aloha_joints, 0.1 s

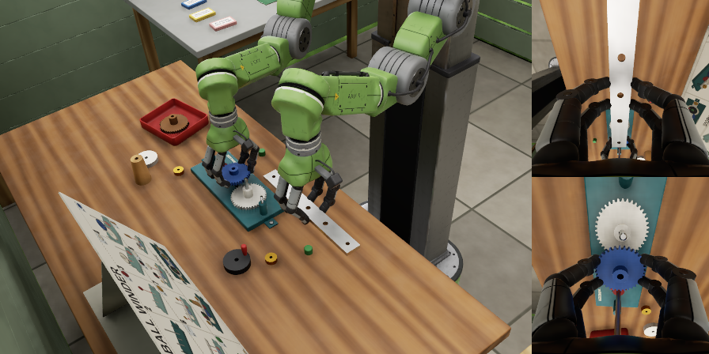R joints -27 12 16 80 128 138 149, 481 5 910, 0 0 -100, 100 9 0, 52, tips 19 -34 146, 18 34 146, -18 34 146, -18 -34 146. L joints 14 -11 61 69 75 -165 -118, 477 293 1015, 0 0 -100, 100 0 0, 23, tips 18 20 146, 18 -20 146, -18 -20 146, -18 20 146. Torso joints 812. Base. Camera 903 921 1780, -36 -65 -67, -83 56 -10
[0.238, -0.192, 1.064, 1.198, 1.317, -2.881, -2.064, 0.18, 0.018, 0.020, 0.146, 0.018, -0.020, 0.146, -0.018, -0.020, 0.146, -0.018, 0.020, 0.146, -0.467, 0.211, 0.277, 1.398, 2.228, 2.409, 2.598, 0.41, 0.019, -0.034, 0.146, 0.018, 0.034, 0.146, -0.018, 0.034, 0.146, -0.018, -0.034, 0.146, 0.812, 0.000, 0.000, 0.000]

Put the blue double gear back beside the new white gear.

[0.237, -0.192, 1.066, 1.196, 1.318, -2.881, -2.063, 0.07, 0.018, -0.005, 0.134, 0.017, 0.016, 0.127, -0.019, 0.016, 0.126, -0.019, -0.017, 0.125, -0.469, 0.223, 0.229, 1.386, 2.289, 2.320, 2.662, 0.29, 0.018, -0.007, 0.137, 0.019, -0.005, 0.132, -0.017, -0.004, 0.132, -0.017, 0.005, 0.132, 0.813, 0.000, 0.000, 0.000]
